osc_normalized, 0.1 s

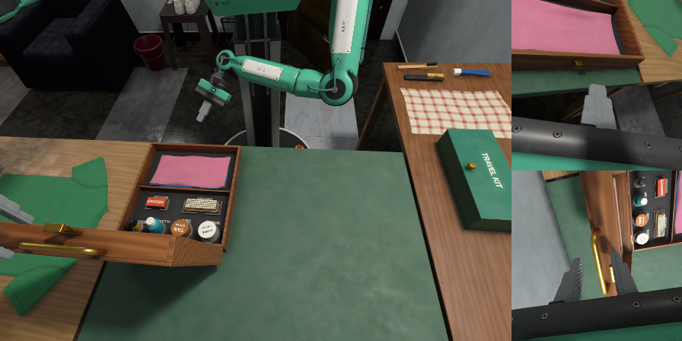R 771 -334 453, 0 -1 -100, -99 14 0, 36. L 220 -216 92, 60 -55 -58, -47 -83 30, 0. Base. Camera 908 -3 767, -56 -3 -83, 3 100 -6

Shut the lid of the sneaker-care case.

[0.001, -0.002, -0.005, 0.002, 0.004, 0.000, 0.41, 0.000, 0.000, 0.000, 0.000, 0.000, 0.000, 1.00, 0.000, 0.000, 0.000]
